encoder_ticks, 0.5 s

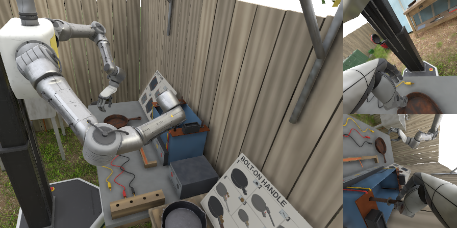R joints 30 62 -34 95 -75 43 76, 640 -242 331, 68 14 -72, -18 98 2, 0, tips 17 38 134, 18 59 135, 7 49 68, -11 46 60. L joints 62 62 -97 128 100 -51 -82, 346 199 154, 0 0 -100, 82 57 0, 45, tips 14 -20 134, 25 -81 135, 6 -82 135, -11 -82 131. Torso joints 859. Base. Camera 216 -1111 918, 36 77 -52, 93 -37 9
2395,2755,1657,3129,1193,2540,2915,0,17,38,134,18,59,135,7,49,68,-11,46,60,2751,2754,943,3499,3182,1463,1117,45,14,-20,134,25,-81,135,6,-82,135,-11,-82,131,859,0,0,2048

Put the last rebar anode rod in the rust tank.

2333,2695,1653,3069,1208,2511,2799,0,20,76,115,26,21,112,7,48,68,-11,46,60,2751,2753,943,3498,3182,1463,1117,45,14,-20,134,25,-81,135,6,-82,135,-11,-82,131,859,0,0,2048
